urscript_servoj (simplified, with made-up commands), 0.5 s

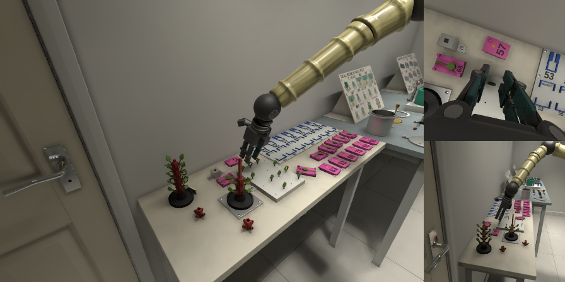R joints 111 18 45 91 -91 -47 76, 871 -43 78, 34 -2 -94, -4 -100 1, 30. Torso joints 664. Camera 400 473 506, 72 -52 -46, -61 -79 -7
servoj([1.9302, 0.3081, 0.7924, 1.5859, -1.5815, -0.8181, 1.3183])
rq_move(186)
set_torso([0.664])

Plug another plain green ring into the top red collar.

servoj([1.9072, 0.2932, 0.7721, 1.5749, -1.6024, -0.7940, 1.3488])
